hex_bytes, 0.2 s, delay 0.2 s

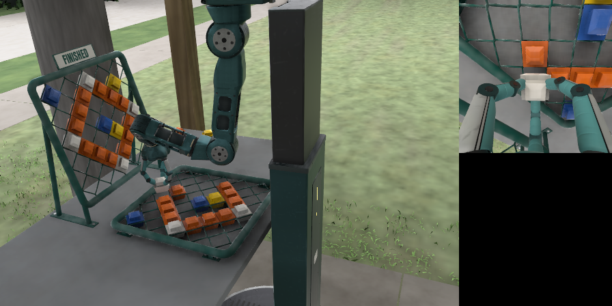R -297 714 1309, 0 100 0, -19 0 -98, 35, tips 0 -26 152, 24 14 152, -21 12 151. Base. Camera 803, -3 43 90, 100 7 0

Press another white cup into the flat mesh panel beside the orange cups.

7F07FC8F3800800800DCF80080080080D8008007F380D80D800800800
